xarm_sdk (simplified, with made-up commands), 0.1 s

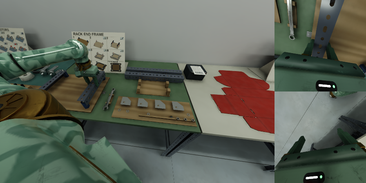R 341 -457 208, 0 -1 -100, 0 100 -1, 110. L 314 548 68, 0 0 -100, -58 82 0, 40. Base. Head 42 46. Camera 180 55 446, 51 47 -72, 67 -74 0
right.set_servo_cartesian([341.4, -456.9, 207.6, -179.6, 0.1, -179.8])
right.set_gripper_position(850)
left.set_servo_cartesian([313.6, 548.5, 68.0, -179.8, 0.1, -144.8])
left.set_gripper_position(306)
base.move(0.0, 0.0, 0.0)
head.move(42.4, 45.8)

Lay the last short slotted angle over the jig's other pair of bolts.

right.set_servo_cartesian([341.5, -457.2, 207.4, -179.6, 0.1, -179.8])
left.set_servo_cartesian([313.5, 548.1, 63.8, -179.8, 0.1, -144.8])
left.set_gripper_position(0)
base.move(0.1, -0.1, 0.0)
head.move(42.2, 45.8)
